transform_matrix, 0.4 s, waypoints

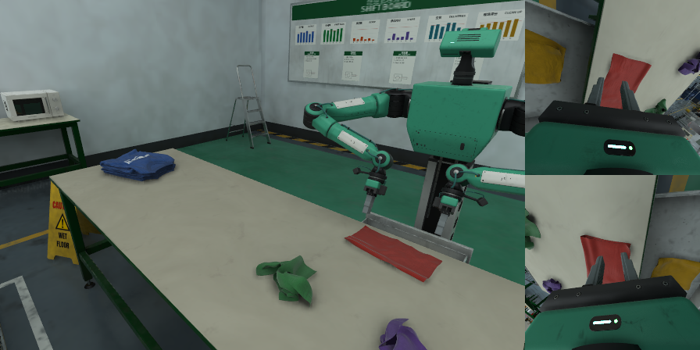R 509 -131 884, 42 1 -91, -90 -14 -42, 32. L 481 122 887, 48 0 -88, 87 13 48, 32. Base. Camera 1563 297 1459, -67 -64 -37, -69 72 0
right matrix: 0.128 -0.898 0.422 0.509 -0.991 -0.135 0.014 -0.131 0.045 -0.419 -0.907 0.884; gripper: 0.032
left matrix: -0.110 0.871 0.479 0.481 0.992 0.125 0.001 0.122 -0.059 0.476 -0.878 0.887; gripper: 0.032
base: 0.000 0.000 0.000

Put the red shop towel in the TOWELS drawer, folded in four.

right matrix: 0.500 -0.853 0.148 0.559 -0.865 -0.500 0.040 -0.140 0.040 -0.148 -0.988 0.890; gripper: 0.035
left matrix: -0.428 0.827 0.365 0.486 0.892 0.452 0.024 0.071 -0.145 0.336 -0.931 0.893; gripper: 0.035
